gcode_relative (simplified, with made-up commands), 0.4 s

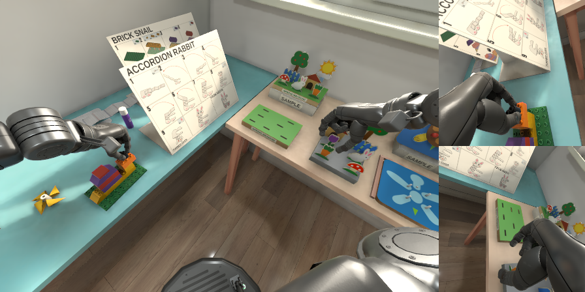R 300 -439 933, 0 1 -100, 100 0 0, 28, tips 15 17 124, 15 76 125, 6 44 74, -10 40 66, -21 39 60. L 520 85 836, 0 0 -100, -84 54 0, 2, tips 15 -36 124, 16 -61 125, 6 -45 63, -10 -42 56, -22 -42 51. Base. Camera 139 -33 1272, 56 -28 -78, -38 -92 6

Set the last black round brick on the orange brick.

T2 G91 G1 X1.7 Y2.0 Z-9.3 A0.0 B0.0 C0.0 S0.0
